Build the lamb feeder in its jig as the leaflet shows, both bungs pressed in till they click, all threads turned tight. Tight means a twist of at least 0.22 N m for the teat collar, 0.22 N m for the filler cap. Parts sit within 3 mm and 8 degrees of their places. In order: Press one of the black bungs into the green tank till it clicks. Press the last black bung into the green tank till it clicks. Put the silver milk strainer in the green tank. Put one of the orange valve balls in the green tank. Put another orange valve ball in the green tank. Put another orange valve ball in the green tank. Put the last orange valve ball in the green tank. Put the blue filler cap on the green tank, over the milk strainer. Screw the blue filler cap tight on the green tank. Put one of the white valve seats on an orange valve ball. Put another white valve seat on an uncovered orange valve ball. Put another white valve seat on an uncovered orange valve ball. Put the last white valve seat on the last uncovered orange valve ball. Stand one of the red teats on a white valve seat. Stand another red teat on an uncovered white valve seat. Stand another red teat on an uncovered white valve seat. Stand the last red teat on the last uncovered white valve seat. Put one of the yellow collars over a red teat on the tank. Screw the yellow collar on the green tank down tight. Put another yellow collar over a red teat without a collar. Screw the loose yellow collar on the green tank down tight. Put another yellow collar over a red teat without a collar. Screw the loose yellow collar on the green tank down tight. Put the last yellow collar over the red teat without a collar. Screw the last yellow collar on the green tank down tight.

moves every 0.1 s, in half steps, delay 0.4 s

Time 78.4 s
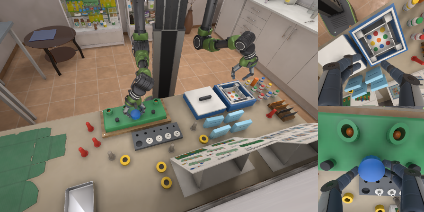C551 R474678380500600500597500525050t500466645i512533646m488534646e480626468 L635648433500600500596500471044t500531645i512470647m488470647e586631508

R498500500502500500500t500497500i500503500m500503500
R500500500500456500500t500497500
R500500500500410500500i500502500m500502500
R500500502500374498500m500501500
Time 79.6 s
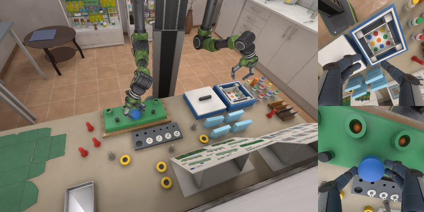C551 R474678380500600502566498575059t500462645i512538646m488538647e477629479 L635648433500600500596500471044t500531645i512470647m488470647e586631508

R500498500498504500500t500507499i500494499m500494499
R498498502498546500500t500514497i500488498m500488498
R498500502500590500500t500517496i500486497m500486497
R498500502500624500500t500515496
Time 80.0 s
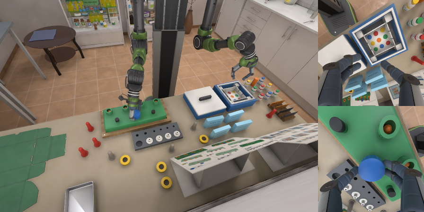C551 R474678379500600501519499598053t500465645i512535647m488535647e476629482 L635648433500600500596500471044t500531645i512470647m488470647e586631508

R498498502500638500500i500487498
R498498502498642502500t500514497i500488498m500488498
R498498502498644502500t500513497i500489498m500489498
R498498502500644502500
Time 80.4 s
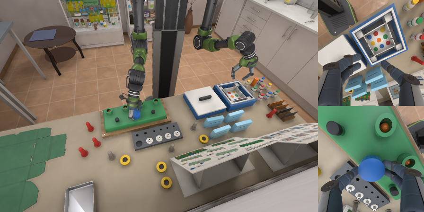C551 R474679379500600501546499589050t500467645i512533646m488533646e477629480 L635648433500600500596500471044t500531645i512470647m488470647e586631508

R498498502500636502500t500510498i500492499m500492499
R498498502502600502500t500503500i500497500m500497500
R498498502502558502500t500499500i500501500m500501500
Rt500498500i500502500m500502500
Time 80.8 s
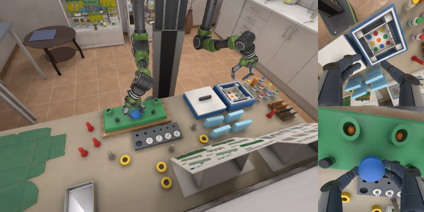C551 R474679380501600500596499529050t500467645i512533646m488533646e480626469 L635648433500600500596500471044t500531645i512470647m488470647e586631508

R498498502502500500500t500497500i500503500m500503500
R500498502500456500500
R500498500500410500500t500498500i500502500m500502500
R500500502500374500500
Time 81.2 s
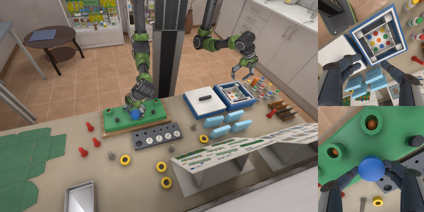C551 R473679380500600500597500476053t500465645i512535646m488535647e480623461 L635648433500600500596500471044t500531645i512470647m488470647e586631508

R498498502500360500500t500498500
R498498502498356500500
R500498500498354500500
R500498500498354500500
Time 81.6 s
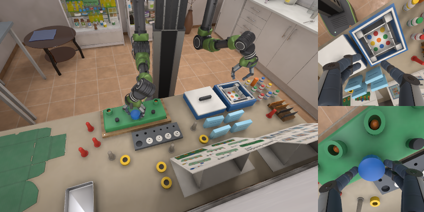C551 R474679379500600500600500503058t500463645i512537646m488537647e480625467 L635648433500600500596500471044t500531645i512470647m488470647e586631508

R500498498496362499500t500504500i500496500m500496500
R500498498496402499500t500505500i500495500m500495500
Rm500495500
Rt500502500i500498500m500498500
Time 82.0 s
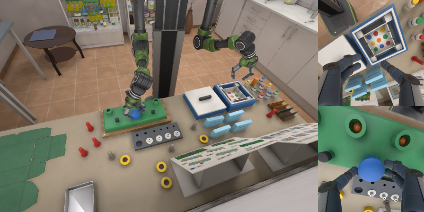C551 R474679380500600502566499575059t500461645i512538646m488538647e477629479 L635648433500600500596500471044t500531645i512470647m488470647e586631508

R498498502498504498500t500508499i500493499m500494499
R498498502500546500500t500514497i500488498m500489498
R498500502500590500500t500517496i500486497m500486497
R498500502500624500500t500515496
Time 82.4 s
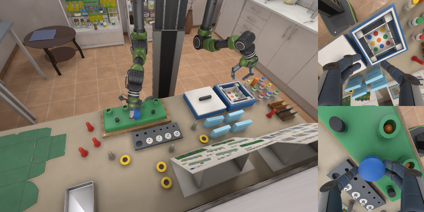C551 R474679379500600501519499598053t500465645i512535647m488535647e476629482 L635648433500600500596500471044t500531645i512470647m488470647e586631508

R498498502498638500500t500516497i500487498
R498498502498642502500t500514497m500488498
R498498502500644502500i500488498
R498498502500644502500t500513497i500489498m500489498
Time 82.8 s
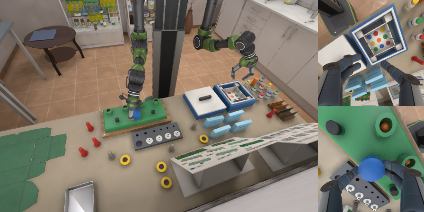C551 R474679379501600501546499589050t500467645i512534646m488533646e477629480 L635648433500600500596500471044t500531645i512470647m488470647e586631508

R499498504500636502500
R499498504502598502500
R498498502502554502500t500513498m500490499
hold
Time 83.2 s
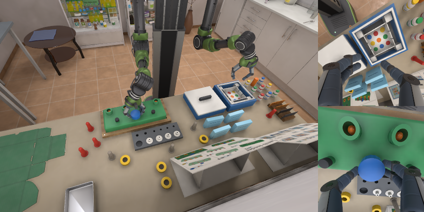C551 R474679379501600500596499529050t500467645i512533646m488533646e480626469 L635648433500600500596500471044t500531645i512470647m488470647e586631508

hold
Ri500490498
R498498502
R498498502500502500500t500506499i500495499m500495499
